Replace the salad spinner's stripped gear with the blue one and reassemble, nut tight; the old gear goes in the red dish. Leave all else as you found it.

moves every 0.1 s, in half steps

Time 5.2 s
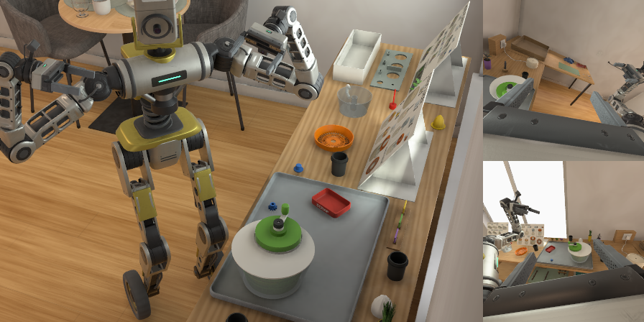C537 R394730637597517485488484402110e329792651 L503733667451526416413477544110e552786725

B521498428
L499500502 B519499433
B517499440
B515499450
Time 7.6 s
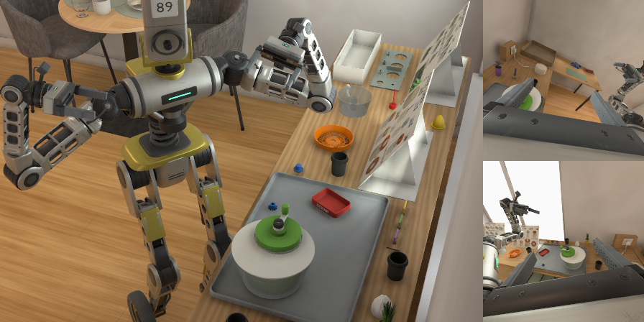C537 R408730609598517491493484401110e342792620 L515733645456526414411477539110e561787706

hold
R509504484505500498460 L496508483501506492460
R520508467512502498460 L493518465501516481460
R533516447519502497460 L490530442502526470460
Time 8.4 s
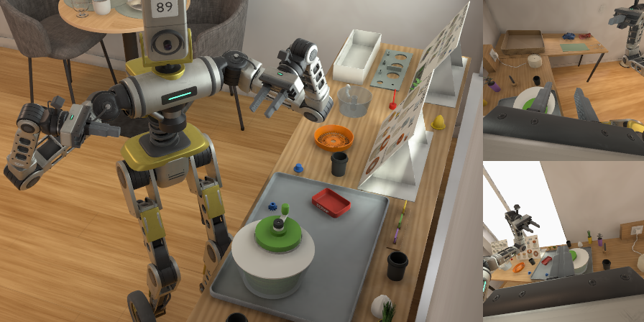C537 R422737589599514492490508401000e343792619 L509747624443548433427510568044e556785690

R581552425527506503500 L470586416498550447500
R585556436524504506500e525488471 L473594426498552447500
R589562442519504506500e544502462 L478600432498554447500
R592566452516504509500e556512460 L486602440500556448500
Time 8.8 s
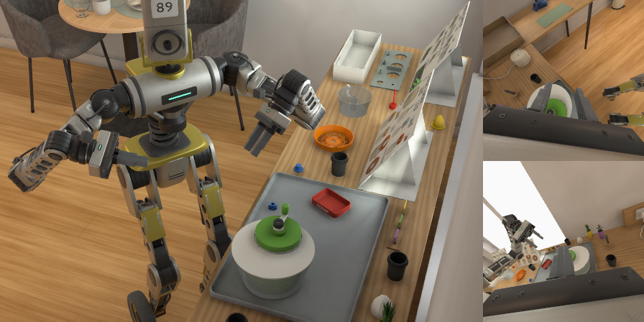C537 R443751573598520492486527405000e348789614 L503770606445572458474533591044e548783678

R592570461514504512500e564518462 L493602449499556450500
R595572470512504514500e564516466 L503602458499558450500e474480468
R594576477509504515500e564516471 L515600465501558451500e477474471
R594580483506504516500 L531592472505558452500
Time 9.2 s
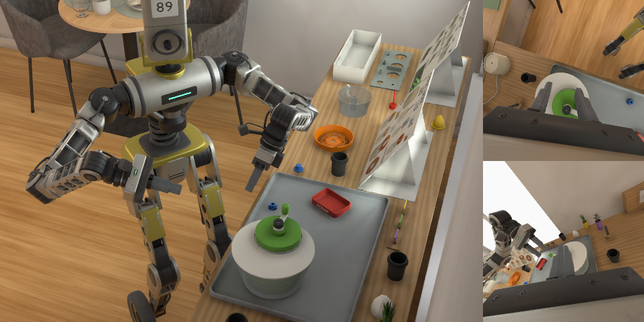C537 R463767566595530491481533408000e361793606 L504792597462590479527532591044e542779670

R592582488503502519500 L544584477506558455500
R590584497500502520500 L559570483508558456500
R588588502498502521500 L569558490510556456500
R584592507495500522500 L563538494508546464500
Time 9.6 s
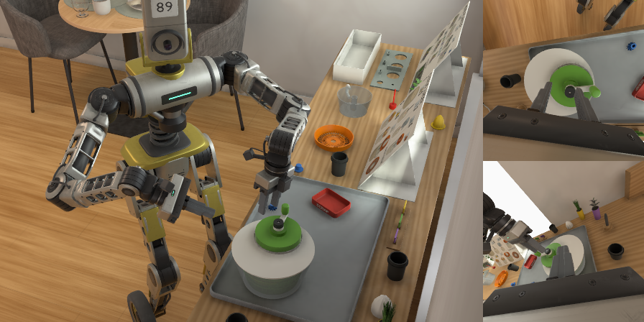C537 R482786565589544491475530408000e376796602 L517806594488599496569511571044e536774664

R578594511490500524500 L549524497507534473500
R574596514486498524500 L533514499503522482500
R567596515483496525500 L520508500502514490500
R557592515481496525500 L510504498
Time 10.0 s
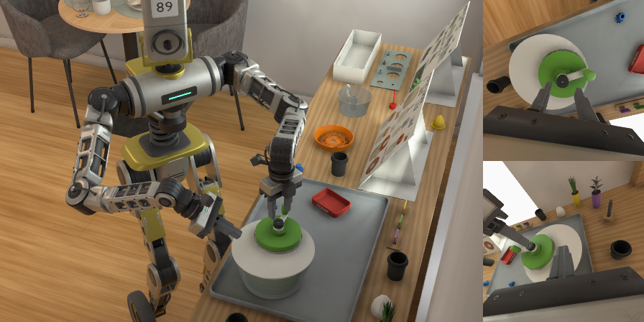C537 R498807568580559487473515405000e389799600 L524809593500600500580500560044e534772663

R547580513481496520500
R533562509483496515500
R523544507486498512500
R513528505492498508500
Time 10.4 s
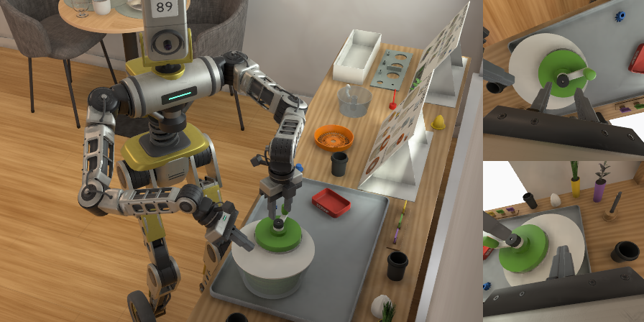C537 R504819570573565482474502403000e397801601 L524809593500600500580500560044e533772662

R507516503496498505500
R504508502
hold
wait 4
L500500500501500498500
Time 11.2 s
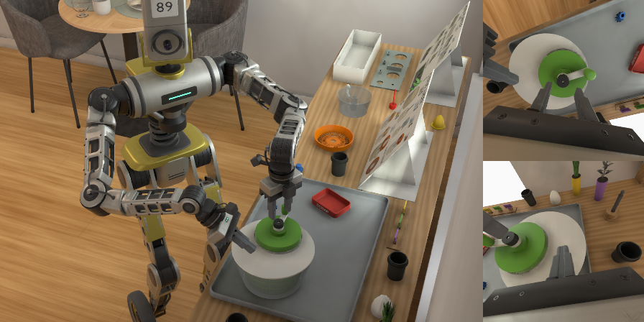C537 R505821570572567482475500403000e398801601 L523809593499600500580500560044e533772662

hold
hold
R500514500 L499518502500520500500
R500528500499502502500 L497536501500542500500
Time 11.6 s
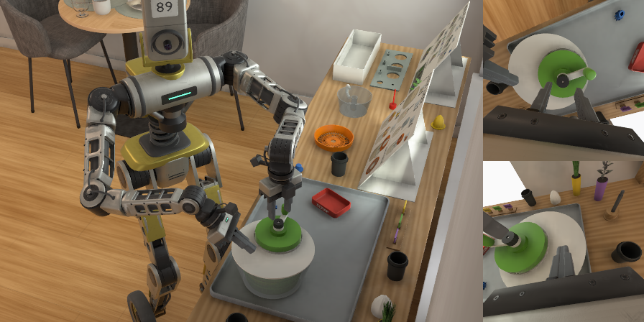C537 R505821570572567482475500403000e398802602 L523809593500600500581500559044e533772662

R499532502 L497542501500558500500
R499526502 L498534499499564502500
R500520500 L498526499500560500500
R500516500 L500518500500550500500
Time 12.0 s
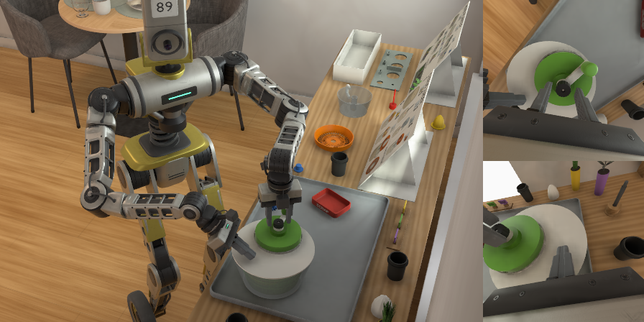C537 R505828570571567481474500403000e398804603 L523818593500600500599500515044e534775663

R500514500 L500510500500530500500
R500512500 L502504501500510500460
L500500500500500500460
R498512499 L500500500500498500460
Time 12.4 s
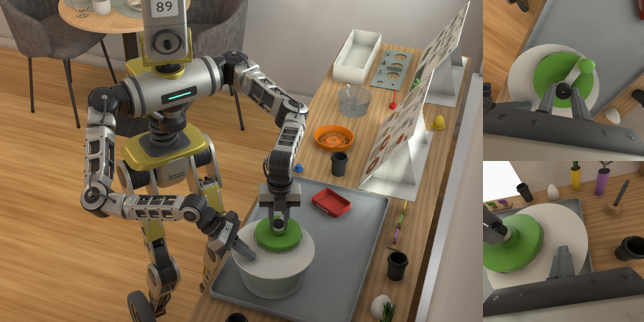C537 R505829570572566481475499403000e398805603 L523819593500600500600500501027e534776663

L501500498500500500490
L501500498500500500490
L501500498500500500490
hold
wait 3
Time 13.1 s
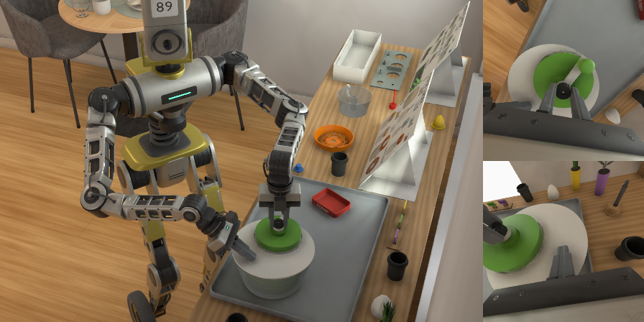C537 R505829570572566480475499403000e398805603 L523819593500600500600500501027e534776663

L501500498500454500500
L501500498500406500500
L500500500500388500500e498510499
L500500500500388500500
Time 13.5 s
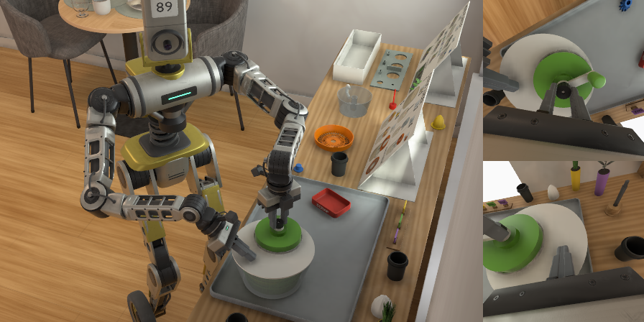C537 R505829570572566480475499403000e398805603 L523819593500600500585500552026e534777663

L502500501500388500500
L502500501500388500500
L502500501500388500500e496512498
L502500501500388500500
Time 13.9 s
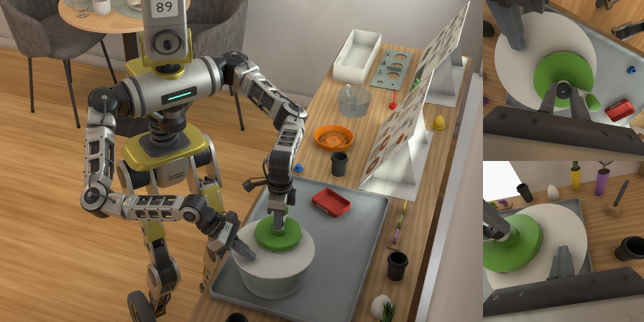C537 R505829570572566480475499403000e398805603 L523819593500600500508500600026e534779663

L500500500500388500500
L500500500500388500500
L500500500500388500500
L502500501500390500500
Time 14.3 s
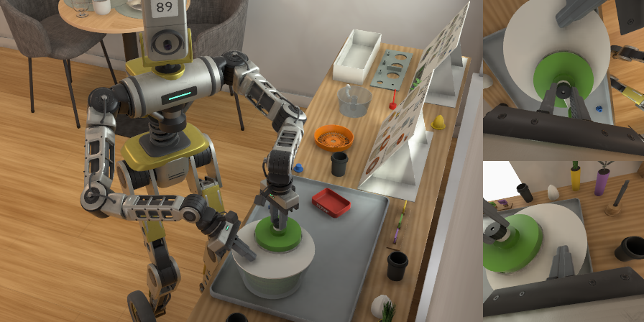C537 R505829570572566481475499403000e398805603 L523819593500600500432500573026e533780663

L502500501500390500500e494512498
L500500500500388500500
L500500500500388500500
L500500500500388500500
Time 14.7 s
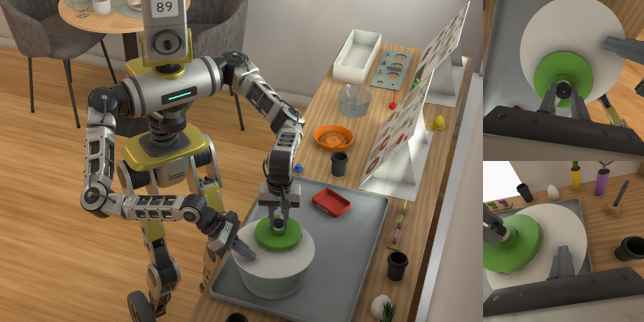C537 R505829570572566480475499403000e398805603 L523819593500600500400500510026e532782662

L500500500500388500500e500500500
L500500500500390500500
L501500498500390500500
L501500498500388500500e502496501
